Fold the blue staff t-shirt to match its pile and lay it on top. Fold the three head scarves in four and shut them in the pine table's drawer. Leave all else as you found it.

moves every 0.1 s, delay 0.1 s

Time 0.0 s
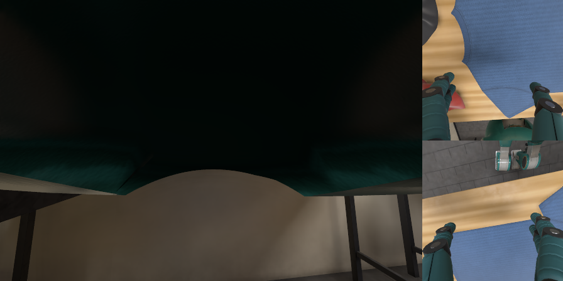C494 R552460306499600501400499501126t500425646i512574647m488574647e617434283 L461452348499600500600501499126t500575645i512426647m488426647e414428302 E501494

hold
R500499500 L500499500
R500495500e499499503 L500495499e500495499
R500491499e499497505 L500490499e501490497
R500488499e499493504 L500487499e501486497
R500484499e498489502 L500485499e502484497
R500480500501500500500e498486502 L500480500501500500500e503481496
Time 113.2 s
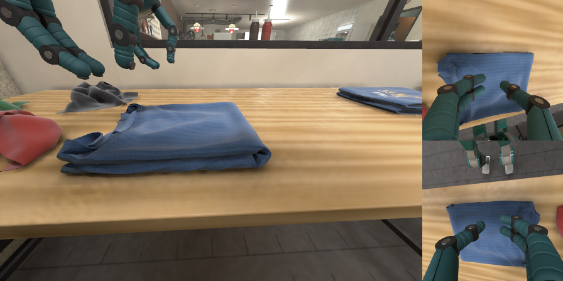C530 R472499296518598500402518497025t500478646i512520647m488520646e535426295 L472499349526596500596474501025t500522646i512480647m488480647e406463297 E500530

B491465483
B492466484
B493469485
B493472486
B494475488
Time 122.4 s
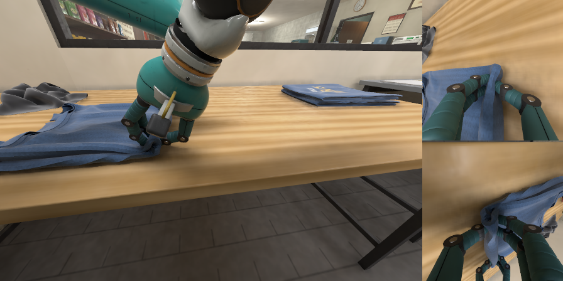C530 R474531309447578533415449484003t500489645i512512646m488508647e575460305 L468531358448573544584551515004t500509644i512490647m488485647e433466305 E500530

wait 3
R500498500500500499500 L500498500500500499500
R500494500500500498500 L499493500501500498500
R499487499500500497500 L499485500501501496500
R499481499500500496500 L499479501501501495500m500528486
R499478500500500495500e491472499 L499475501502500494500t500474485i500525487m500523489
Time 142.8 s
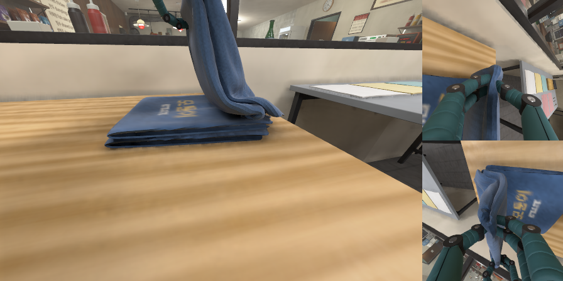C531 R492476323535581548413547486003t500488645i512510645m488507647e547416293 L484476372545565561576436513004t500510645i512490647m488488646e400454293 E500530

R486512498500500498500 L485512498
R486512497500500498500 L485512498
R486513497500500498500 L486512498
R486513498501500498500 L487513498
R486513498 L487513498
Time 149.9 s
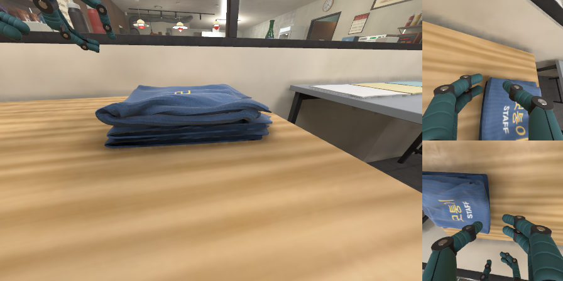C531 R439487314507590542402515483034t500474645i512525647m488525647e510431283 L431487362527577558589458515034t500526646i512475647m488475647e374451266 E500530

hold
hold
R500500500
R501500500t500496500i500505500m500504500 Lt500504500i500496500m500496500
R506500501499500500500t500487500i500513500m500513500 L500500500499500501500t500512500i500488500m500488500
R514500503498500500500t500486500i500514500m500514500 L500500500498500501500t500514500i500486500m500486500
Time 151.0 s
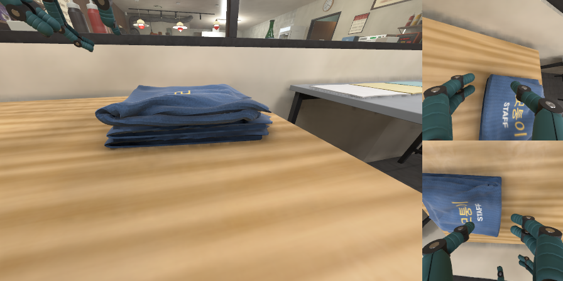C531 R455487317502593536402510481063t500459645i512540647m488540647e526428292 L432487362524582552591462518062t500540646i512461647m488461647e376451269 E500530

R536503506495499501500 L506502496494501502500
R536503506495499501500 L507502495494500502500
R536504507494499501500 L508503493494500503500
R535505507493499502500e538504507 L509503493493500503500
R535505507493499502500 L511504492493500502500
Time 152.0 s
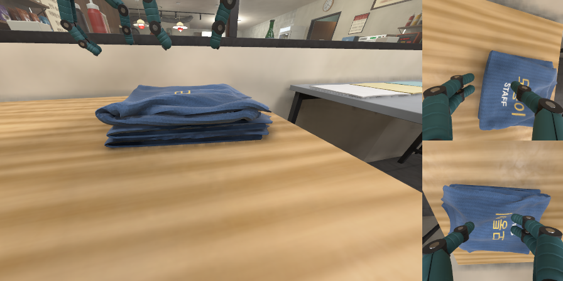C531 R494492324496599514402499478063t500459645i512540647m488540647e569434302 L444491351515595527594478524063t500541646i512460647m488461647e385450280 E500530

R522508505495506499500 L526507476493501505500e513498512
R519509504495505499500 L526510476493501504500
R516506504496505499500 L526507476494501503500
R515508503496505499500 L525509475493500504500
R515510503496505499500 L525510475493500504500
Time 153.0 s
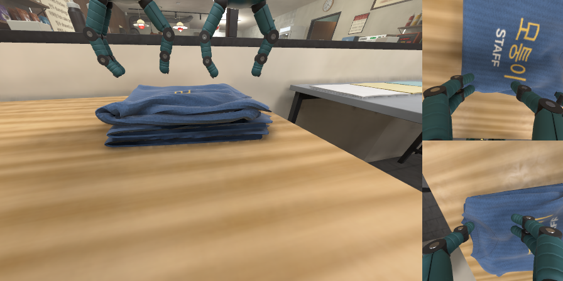C531 R513505327500600499400500499063t500459645i512540647m488540647e583442301 L470504322500600502597500525063t500541646i512460647m488461647e401452294 E500530

R503511500500502500500 L507511489497500500500
L503506495
R500501500 L501502498
R500500500
hold
hold
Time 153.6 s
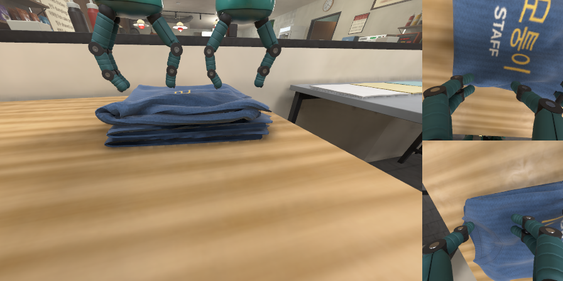C531 R514508327500600499400500501063t500459645i512540647m488540647e584443301 L472507319500600500597500525063t500541646i512460647m488461647e402454295 E500530

R500501500 L500502501
R500503500 L500504500
R500507500 L500507500
R500509500 L500509500
R500510500 L500510500
R500509500 L500509500e500501500
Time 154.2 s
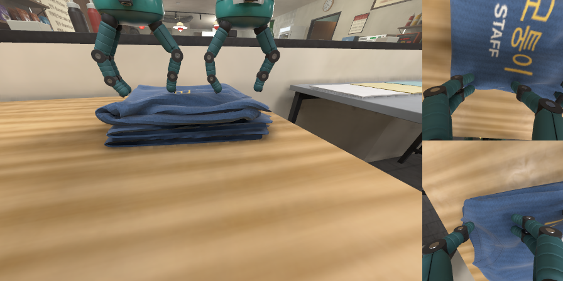C531 R514510327500600499400500501063t500459645i512540647m488540647e584445301 L472510319500600500597500525063t500541646i512460647m488461647e402455295 E500530

R500509500501500500500 L500509500
R500509500 L500509500
R500510500 L500510500
R500510500 L500510500
R500509500 L500510500
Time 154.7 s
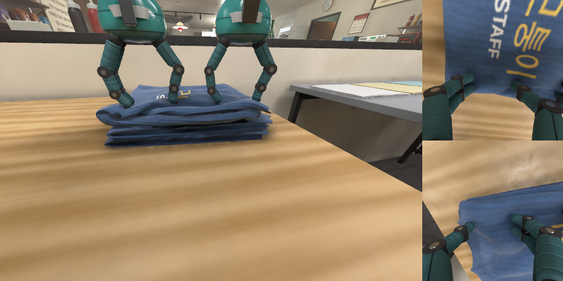C531 R514516327500600500400500501063t500459645i512540647m488540647e584447302 L472515319500600500597500525063t500541646i512460647m488461647e402457295 E500530

R500508500 L500510500
R500507500 L500507500
R500505500e499499500 L500505499
Lm500499500
Lt500501500
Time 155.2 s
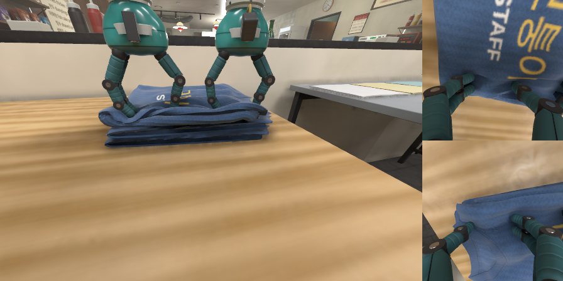C531 R514520327500600500400500501063t500459645i512540647m488540647e584449302 L473520319500600500597500525063t500541646i512460647m488461647e402459295 E500530

hold
hold
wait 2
R500495500 L500496500m500499500
R500489501 L500489500
R499479501 L499479500
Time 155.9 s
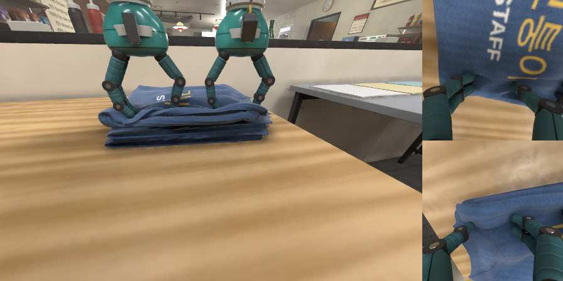C531 R514519327500600500400500501063t500459645i512540647m488540647e584448302 L473519319500600500597500525064t500541646i512460647m488460647e402459295 E500530

R499471500 L499471500501500499500
R500468498501500500500 L498467499502501499500
R502468496503500500500 L496468497503500499500
R502469493504500500500e505479493 L493469495505500498500
R503471490504500499500 L490471492505500498500
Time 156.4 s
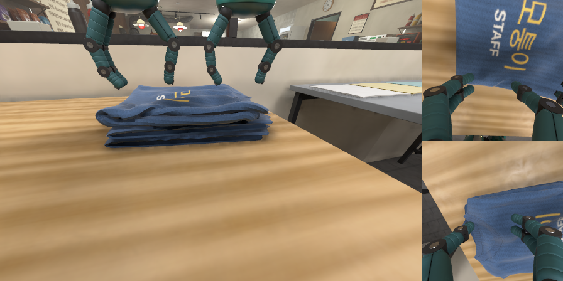C531 R514504327500600503400500501063t500459645i512540647m488540647e585441300 L471504318501600503597498525064t500541646i512460647m488460647e400452293 E500530

R504472487504500499500 L487472490505500498500
R505475484504500500500 L485474489504500499500
R505476482504500500500 L483475488504500499500
R506478482504500500500 L483478487504499499500
R505484485 L486484489503499499500
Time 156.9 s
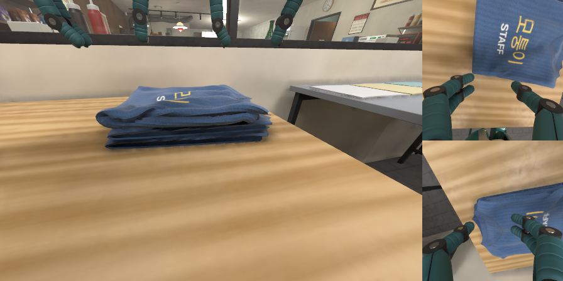C531 R516490319500599511400500501063t500459645i512540647m488540647e589432295 L464490313504599513597493524064t500541646i512460647m488460647e391445284 E500530

R503490490501500500500 L491490493
R501496496 L495495497500501500500
hold
R500500500 L500500500500500500500
hold
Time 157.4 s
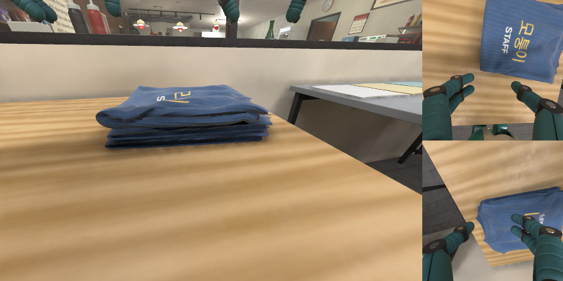C531 R518485314500599514400500501063t500459645i512540647m488540647e592429293 L459485310505599516597491524064t500541646i512460647m488460647e386442279 E500530

R500499500
R500493500501500500500e499501501 L500494500501500500500
R500484500e499502503 L500484500e502497501
R500476499502500500500e498497501 L500475499501500500500e503492500
R499471499e497491498 L500472499501500500500e504486498
R500473499e496491497 L500474499e504486497
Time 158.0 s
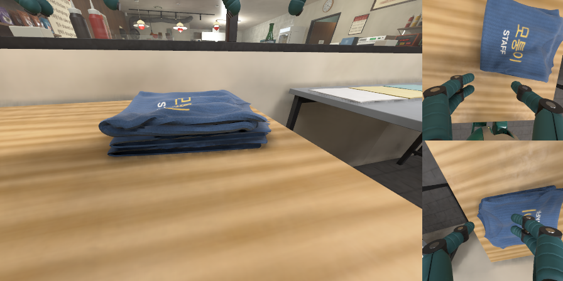C531 R518483313500599516400500501063t500459645i512540647m488540647e591434292 L460483309505598517597491524064t500541646i512460647m488460647e387445278 E500530

R500475499501500500500e496489494 L500476499501500500500e504484495
R500478500e497486491 L500478500e504482492
R500482500e496488490 L500482500e504484491
R500484501499500500500e495491489 L499484500499499500500e505485490
R500491501498500500500e494495488 L500491501498500500500e505488488
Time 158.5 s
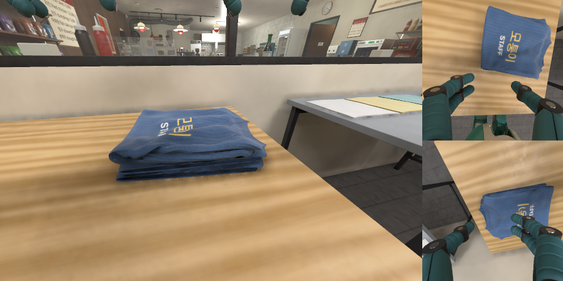C531 R518484311500599517400500501063t500459645i512540647m488540647e590443287 L460484307505598519597490524064t500541646i512460647m488460647e389451273 E500530

R499501502498500500500e494504491 L500501503498500500500e505496491
R499507502498500500500e496509497 L500506502498500500500e503503497
Re499508502
hold
L500496500
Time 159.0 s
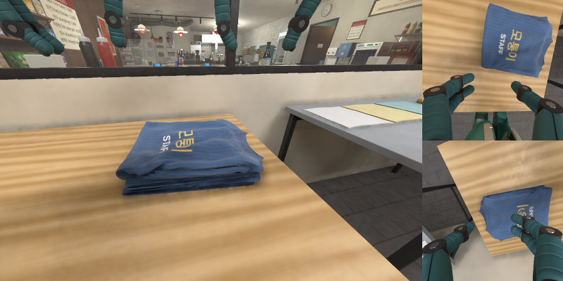C531 R518493312500599513400500502063t500459645i512540647m488540647e587453283 L460493307505599515597491524064t500541646i512460647m488460647e391458270 E500530

R501497499
hold
B500501500
B499503500
B499504501
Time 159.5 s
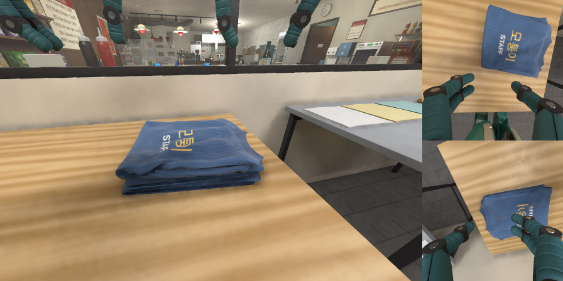C531 R518492312500599513400500501063t500459645i512540647m488540647e588453283 L460492307505599515597491524064t500541646i512460647m488460647e391458270 E500530

B499505501
B498507501
B498509501
B498510501
B498511502
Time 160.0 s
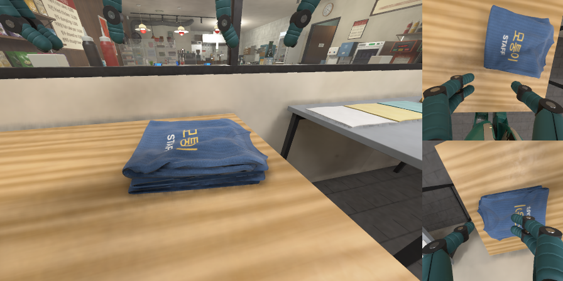C531 R518492312500599513400500502063t500459645i512540647m488540647e587453283 L460492307505599515597491524064t500541646i512460647m488460647e391458270 E500530

B497512502
B497513502
B497514502
B496516502
B496517502
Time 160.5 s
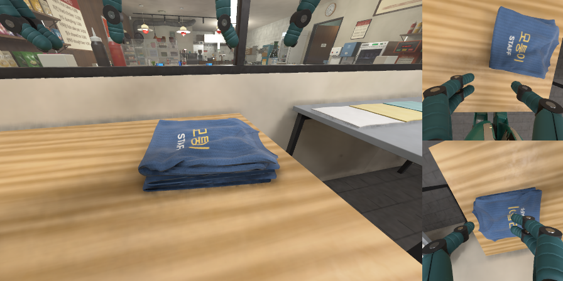C531 R518492312500599514400500502063t500459645i512540647m488540647e588453283 L460492307505599516597491524064t500541646i512460647m488460647e391458270 E500530

B496518502
B495520503
B495521503
B495522503
B495523503
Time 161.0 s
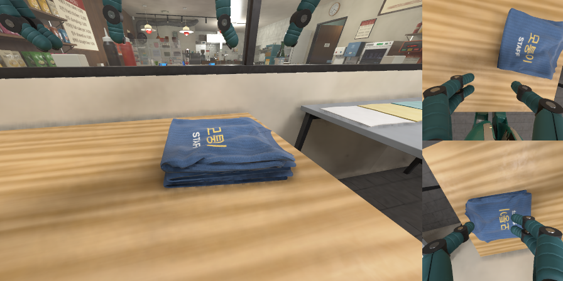C531 R518492312500599514400500502063t500459645i512540647m488540647e588452283 L460492307505599516597491524064t500541646i512460647m488460647e391458270 E500530

B494524504
B494526504
B494527504
B494527503
B493528504
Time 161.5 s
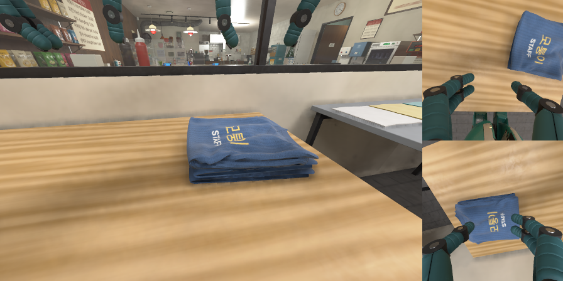C531 R518492312500599514400500502063t500459645i512540647m488540647e586452283 L460492307505599516597491524064t500541646i512460647m488460647e390458269 E500530

B493529504
B493530504
B493532504
B493532505
B492533505
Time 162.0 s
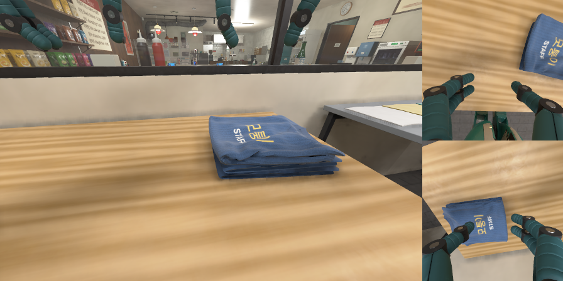C531 R518492312500599514400500502063t500459645i512540647m488540647e588452283 L460492307505599516597491524064t500541646i512460647m488460647e391458270 E500530

B492534505
B492534505
B492534505
B492536505
B491537505
